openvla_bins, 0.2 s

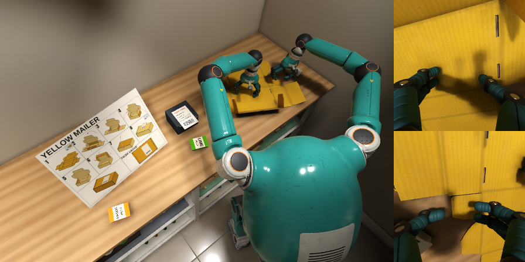R 450 -285 1293, -19 55 81, -97 2 -24, 47, tips 0 -32 129, 12 32 131, -12 32 131. L 258 -200 1255, 2 53 85, -99 -10 8, 73, tips 0 45 145, 12 -44 147, -12 -46 147. Base. Camera 976, 0 -53 -85

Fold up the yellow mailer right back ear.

125 136 142 128 128 128 97 128 128 128 128 128 128 128 128 128 128 128 128 128 128 128 159 128 129 128 128 128 128 128 128 127 128 128 128
